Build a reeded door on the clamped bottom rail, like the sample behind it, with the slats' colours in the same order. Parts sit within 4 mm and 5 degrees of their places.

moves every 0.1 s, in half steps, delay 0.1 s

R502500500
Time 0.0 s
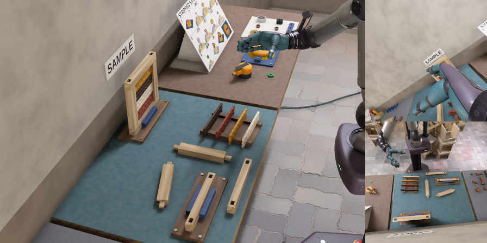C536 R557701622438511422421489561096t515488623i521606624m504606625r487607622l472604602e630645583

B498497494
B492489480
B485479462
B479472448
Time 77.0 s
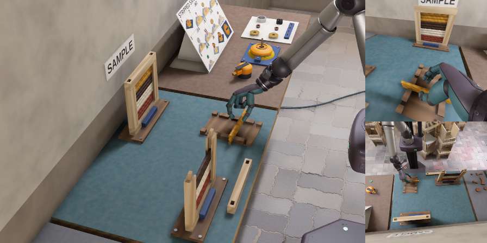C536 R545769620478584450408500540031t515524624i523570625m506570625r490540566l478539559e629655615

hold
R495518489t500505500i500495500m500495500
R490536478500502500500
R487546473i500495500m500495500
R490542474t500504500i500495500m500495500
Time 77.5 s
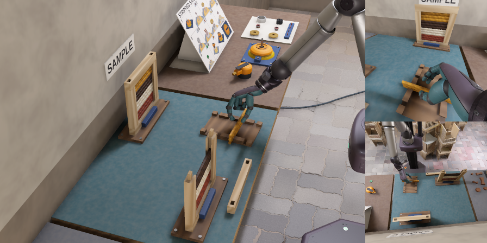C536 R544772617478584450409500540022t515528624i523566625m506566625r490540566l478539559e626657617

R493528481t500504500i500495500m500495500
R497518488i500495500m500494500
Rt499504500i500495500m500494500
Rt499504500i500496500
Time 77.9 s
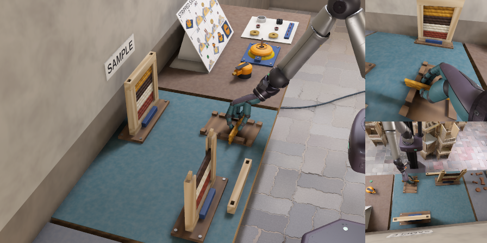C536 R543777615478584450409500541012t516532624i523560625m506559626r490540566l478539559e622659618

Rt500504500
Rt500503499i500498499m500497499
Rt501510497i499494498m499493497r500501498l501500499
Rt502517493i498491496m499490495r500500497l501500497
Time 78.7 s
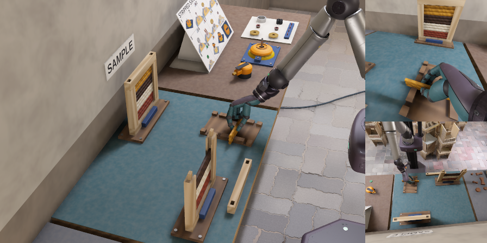C536 R543777614478584450409500541005t515536624i524556625m507556625r491540561l480539556e622659618

Rt501515495l501498498
Rl501500500
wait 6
R502484499
R502466499
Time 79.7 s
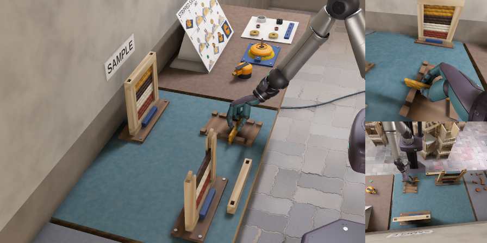C536 R543777614478584450409500541005t515536624i524556625m507556625r491540561l480538554e623659617

R502434499
R502408495
R494386478
R489376461500498500500
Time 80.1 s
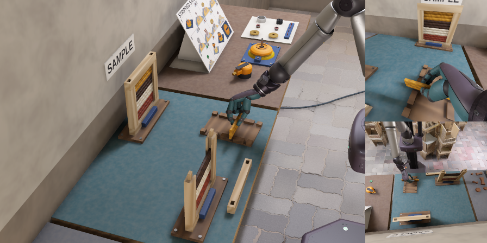C536 R543769614478584450409500541005t515536624i524556625m507556625r491540561l480538554e628655614

R479374441
R474378430500498500500
R471384419500498500500
R469388413
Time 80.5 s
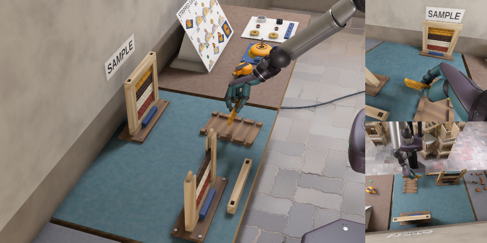C536 R540749606478584450408500540005t515536624i524556625m507556625r491540561l480538554e638647602

R465392406500498500500
R465398401498498501500
R463404396498496501500
R463410391
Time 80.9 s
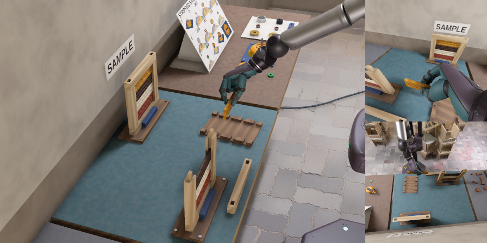C536 R533730589479584450408500538005t515536624i524556625m507556625r491540561l480538554e646644590

R461418386
R458428381500498500500
R456438377
R456446375500498500500
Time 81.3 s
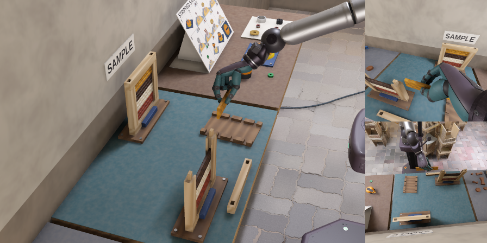C536 R526717570480584450407500537005t515536624i524556625m507556625r491540561l480538554e645643585

R454454372498498501500
R453460370
R452466368498498501500
R454470367
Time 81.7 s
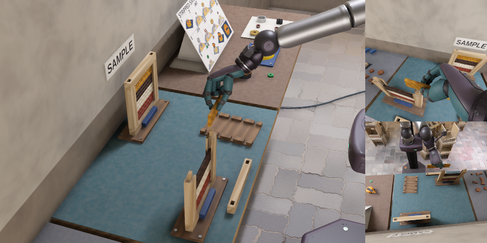C536 R518710549481584449406501535005t515536624i524556625m507556625r491540561l480538554e639645579

R454478367501498502500
R455490369501498502500
R461516386
R469544409498498501500
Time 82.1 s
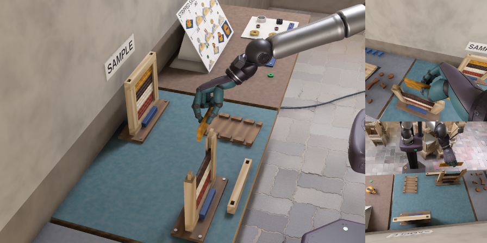C536 R510707528482584449406500534005t515536624i524556625m507556625r491540561l480538554e629650569

R483556444
R492554473
R501536493
R503518501
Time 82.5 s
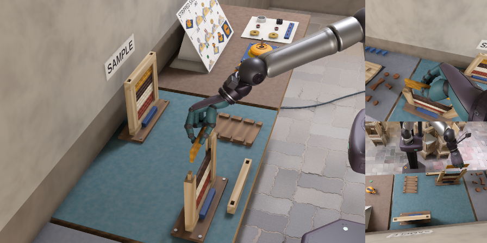C536 R507716518482584449406500533005t515536624i524556625m507556625r491540561l480538554e625653565

hold
hold
R503500501
hold
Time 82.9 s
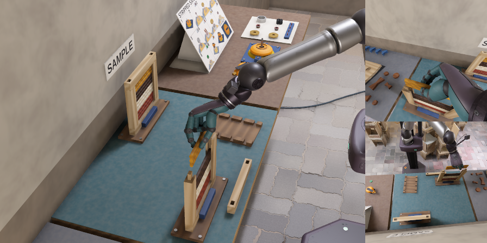C536 R507717518482584448406500533005t515536624i524556625m507556625r491540561l480538554e625653565

hold
hold
R503498503
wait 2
R504500505503502503500
R505504506
R507508506503502503500
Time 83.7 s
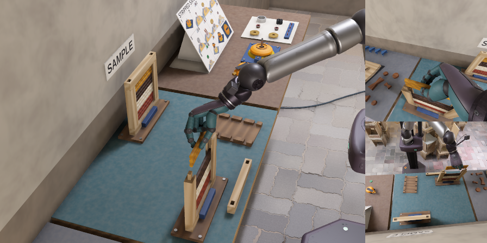C536 R507718518481584449406499534005t515536624i524556625m507556625r491540561l480538554e625653565

R506510504
R503514503
R503516501
R503524501
